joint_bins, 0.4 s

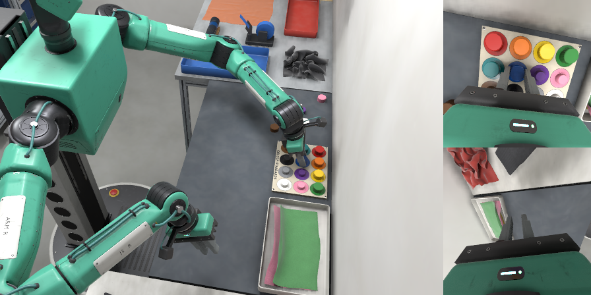R joints 72 75 -74 130 65 -77 -34, 512 -339 152, 42 1 -91, -91 -1 -42, 20. L joints 66 23 -73 78 51 -80 53, 734 106 26, 34 0 -94, 0 -100 0, 31. Torso joints 605. Base. Camera 637 -817 1092, -13 65 -75, 98 19 0

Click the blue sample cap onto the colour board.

128 128 128 128 128 128 128 46 128 128 129 129 128 128 129 95 128 128 128 128
